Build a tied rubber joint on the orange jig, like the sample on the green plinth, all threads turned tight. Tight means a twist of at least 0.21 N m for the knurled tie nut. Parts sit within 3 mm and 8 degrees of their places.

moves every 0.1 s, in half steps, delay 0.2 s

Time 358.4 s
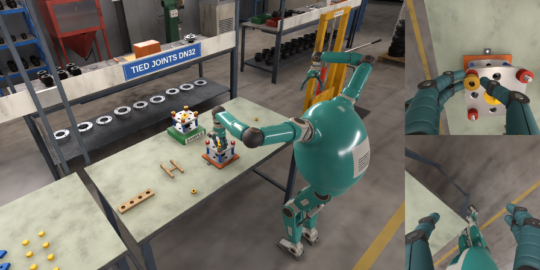C535 R690721710500600500600500498121t500430645i512568646m488568647e754663672 L517741568500600500433500574026t500522644i512479645m488479645e552679502

L499500498500384500500t500500501
L499500498500384500500
L502500499502384499500t500501500m500502499
L501500497502384499500e500506496
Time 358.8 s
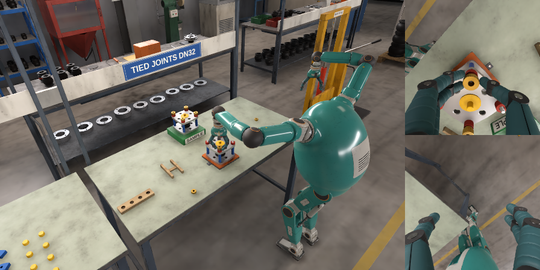C535 R690721710500600500600500498121t500430645i512568646m488568647e754663672 L517741568500600500400500498025t500521644i512479645m488478646e552679502

L501500497500384500500m500503499
L500500500500384500500t500499501i500501501m500498501
L502502499501384497500t500499502i500498501
L502500499502392499500t500498502i500498501
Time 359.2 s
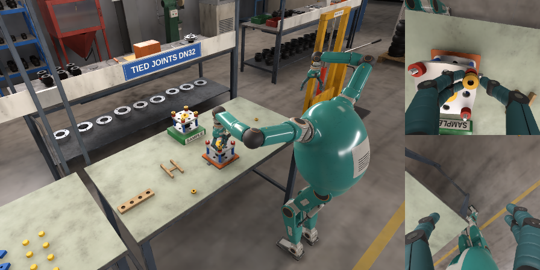C535 R690721710500600500600500498121t500430645i512568646m488568647e754663672 L517741568500600500436500423026t500522644i512479645m488478645e552680502

L500500500500430500500t500501500i500500501
L500500500500480500500t500492497i500508498m500508498
L498500501500542500500t500481491i500518494m500517495
L497500499500590500500t500471484i500526489m500525490
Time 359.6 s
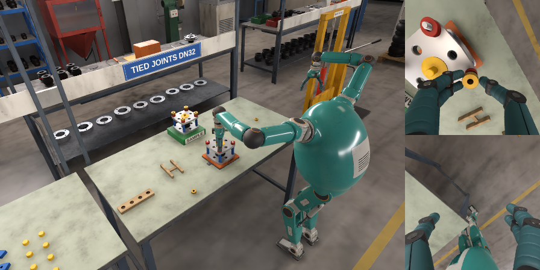C535 R690721710500600500600500498121t500430645i512568646m488568647e754663672 L517741567500600500503500400027t500521646i512477647m488477646e553680501

L498500501500612500500t500477489i500522492m500518494
L500500500498616501500t500481492i500518494m500514496
L500498500498616501500t500482493
L500500500498616501500t500481492m500514495
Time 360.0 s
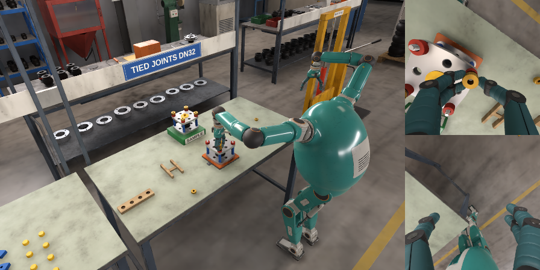C535 R690721710500600500600500498121t500430645i512568646m488568647e754663672 L517741568500600500452501412019t500517643i512480646m488482645e553679502

L500500500500616500500t500479491i500520493m500516494
L502500499500616500500
L501500497498616501500
L501500497499616503500t500481491i500518493m500514495
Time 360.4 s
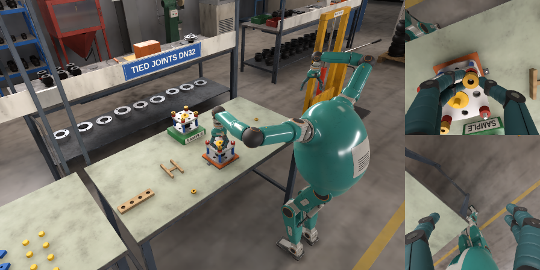C535 R690721710500600500600500498121t500430645i512568646m488568647e754663672 L517741568500600500402500479019t500517644i512480646m488482646e552679502

L501500497499618503500t500482492i500517494m500513495e498506497
L501500497498616501500t500483493i500515495m500512496
L501500497498620501500t500484493m500511496
L500500496498618501500i500514495
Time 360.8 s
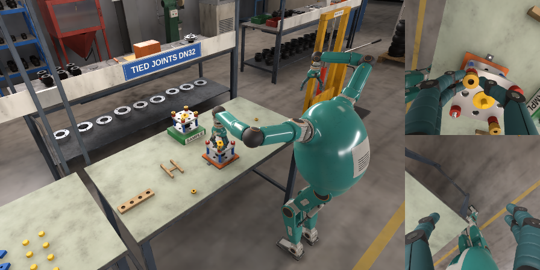C535 R690722710500600500600500498121t500430645i512568646m488568647e754663672 L517741569500600500420500559019t500518644i512481646m488482646e552679502

L500502496498616501500t500485493m500510496
L500500496500616500500m500510497
L500500496500616500500t500484493
L500500496501616502500t500483493i500514495
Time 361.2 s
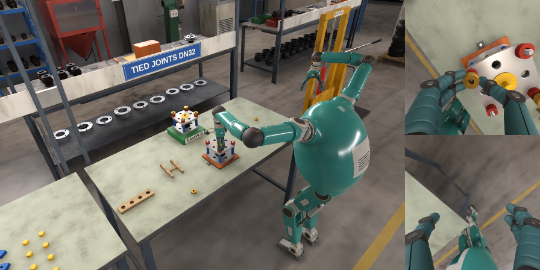C535 R690721710500600500600500498121t500430645i512568646m488568647e754663672 L517741569500600500494500600020t500518644i512481646m488482645e552680502

L499500498499616503500
L499500498499616503500
L498500497498616501500
L498500497500618500500e500504496
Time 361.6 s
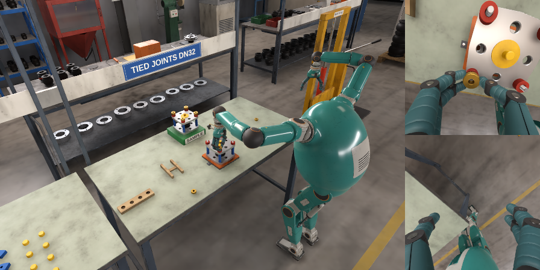C535 R690721710500600500600500498121t500430645i512568646m488568647e754663672 L518741568500600500572500570020t500518644i512481646m488482646e552679502

L499500498500618500500
L499500498501616502500
L499502498499616503500t500485494i500512496m500508497
L499500498498608501500t500489496i500509497m500506498
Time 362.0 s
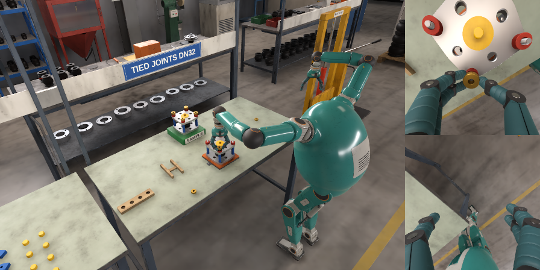C535 R690721710500600500600500498121t500430645i512568646m488568647e754663672 L518741568500600500600500490020t500518644i512481646m488482646e552680502

L499500498500568500500
L499500498500526500500m500506498
Li500510497
hold
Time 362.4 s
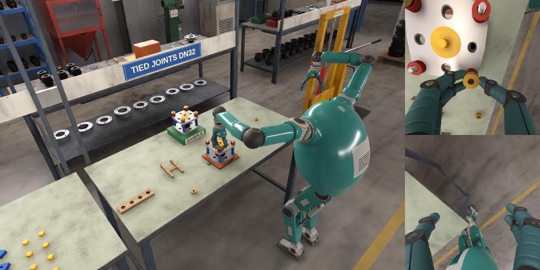C535 R690721710500600500600500498121t500430645i512568646m488568647e754663672 L518741567500600500569500428020t500518644i512480647m488482646e553680501

Lt500491497i500508497m500505498
L500500500500502500500t500497499i500503499m500502499
L500500500500496500500t500501500i500499500m500499500
L500500500500454500500t500502500i500498500m500498500
L501500502500410500500t500503500i500497500m500497500
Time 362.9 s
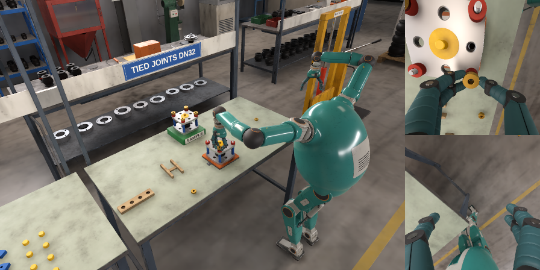C535 R690721710500600500600500498121t500430645i512568646m488568647e754663672 L518741567500600500567500426021t500518644i512480647m488481646e553680501

L501502502502390499500t500503500i500497500m500497500
L499500503502386499500
L498500501502382499500
L499500503500384500500
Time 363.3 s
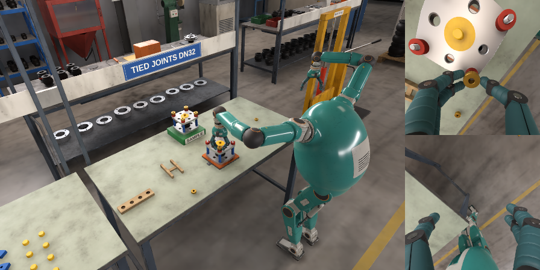C535 R690721710500600500600500498121t500430645i512568646m488568647e754663672 L518741568500600500596500471027t500522645i512477647m488479646e553679501

L501500502499384498500
L498500501501384497500
L498500501502384499500
L498500501500384500500
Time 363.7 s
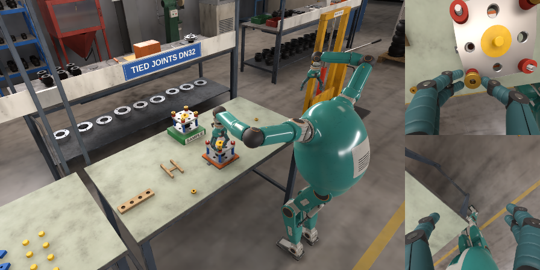C535 R690721710500600500600500498121t500430645i512568646m488568647e754663672 L518741568500600500584500554030t500523645i512476647m488477646e552679502

L498500501500384500500
L497500499500384500500
L499500498500384500500
L499500498500384500500
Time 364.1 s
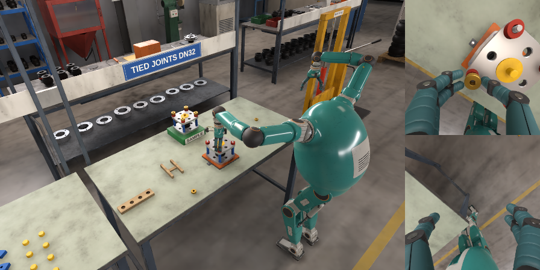C535 R690721710500600500600500498121t500430645i512568646m488568647e754663672 L517741568500600500514500599030t500523645i512476647m488477646e552679502

L500500500502382499500
L498500501502384499500t500501500m500499500
L499500498501384497500
L499500498499384498500t500502501e498506497
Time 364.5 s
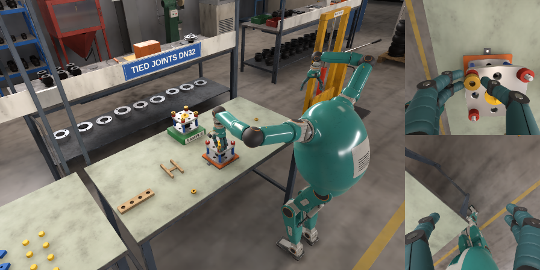C535 R690721710500600500600500498121t500430645i512568646m488568647e754663672 L517741568500600500434500575030t500523645i512476647m488477646e552679502

L499500498500384500500m500499501
L500498500500384500500
L501500497500382500500
L501502497502384499500
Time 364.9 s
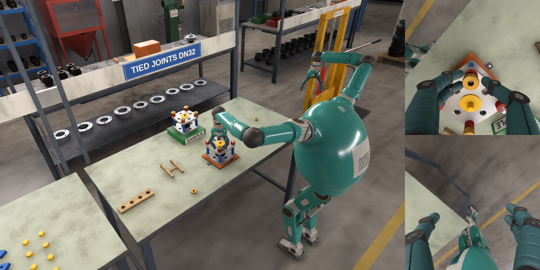C535 R690722710500600500600500498121t500430645i512568646m488568647e754663673 L517741568500600500400500499032t500525645i512476647m488476646e552679502

L502500499502384499500
L502500499501384497500t500495500i500505500m500505500
L502500499499384498500m500506500
L500500500500392500500t500494500i500505500
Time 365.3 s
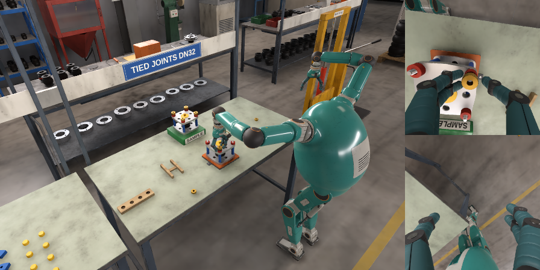C535 R690721710500600500600500498121t500430645i512568646m488568647e754663673 L517741567500600500436500423033t500525646i512476647m488476647e553679502

L500500500500430500500t500497499i500502499m500503499
L499500498500478500500t500490496i500508497m500508497
L499500498500540500500t500489495i500509496m500509496
L497500499500590500500t500488495i500510496m500510496
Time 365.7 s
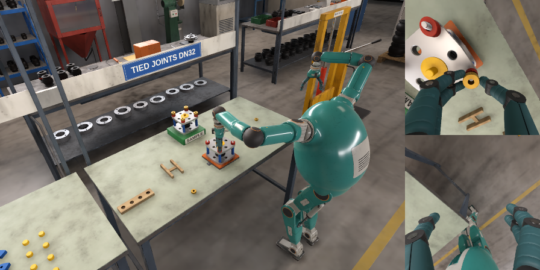C535 R690721710500600500600500498121t500430645i512568646m488568647e754663673 L517741567500600500502500400024t500520646i512479647m488480647e553679502

L498500501500612500500t500485494i500513496m500512496
L500498500500616500500t500485493i500514495m500513495
L500498500501616502500t500488495i500511496m500510496
L500498500499616503500t500487495i500512496m500511496
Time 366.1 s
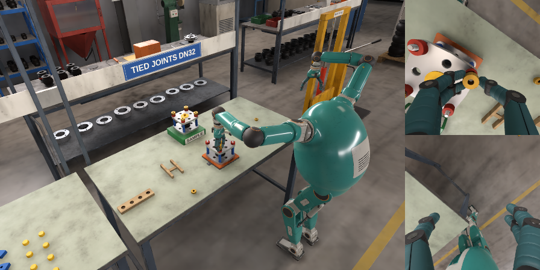C535 R690721710500600500600500498121t500430645i512568646m488568647e754663673 L517742568500600500452500412020t500518644i512480646m488482646e553679502

L500498500498616501500t500485493i500514495m500513495e495508498
L500498500498616501500t500482492i500516494m500515494
L500498500498628501500t500481491i500517494
L501498497498624501500t500480491i500518494m500517494
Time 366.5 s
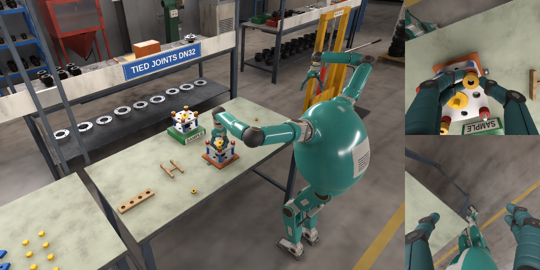C535 R690721710500600500600500498121t500430645i512568646m488568647e754663673 L517742568500600500403500474020t500518644i512480646m488482646e552679502

L501498497500616500500
L501498497500616500500
L501498497499616503500t500481492i500516494m500515495
L501498497499616503500
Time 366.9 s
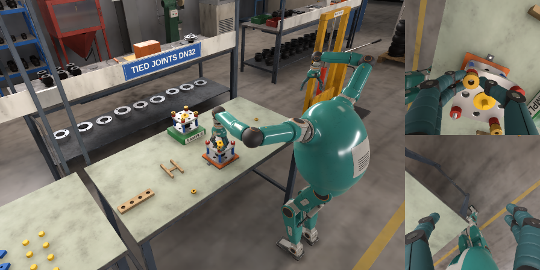C535 R690721710500600500600500498121t500430645i512568646m488568647e754663673 L517742568501600500420501561019t500518644i512481646m488482646e552679502

L501498497500616500500t500482493i500514495m500513496
L499500498500616500500t500483493m500512496
L499500498499616503500t500484494i500513496m500511496
L501500497499616503500t500485494i500512496m500510496
